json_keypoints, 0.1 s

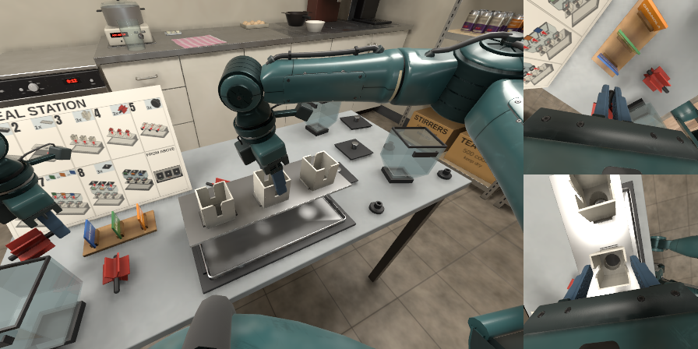R 447 -100 165, 6 -26 -96, -97 -25 0, 68. L 439 341 102, 0 1 -100, -69 -72 0, 8. Base. Camera 112 -15 482, 73 -13 -67, -18 -98 0
{"right": {"points": [439.5, -68.8, 280.3, 489.6, -88.8, 164.5, 404.7, -110.3, 164.6]}, "left": {"points": [438.8, 339.9, 222.0, 429.0, 330.5, 101.9, 448.7, 350.9, 102.1]}, "base": [0.0, 0.0, 0.000]}

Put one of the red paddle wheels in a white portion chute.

{"right": {"points": [432.8, -78.8, 307.7, 483.2, -94.5, 191.4, 399.7, -121.2, 191.8]}, "left": {"points": [436.1, 286.7, 265.0, 427.3, 281.5, 145.0, 444.7, 291.4, 145.0]}}
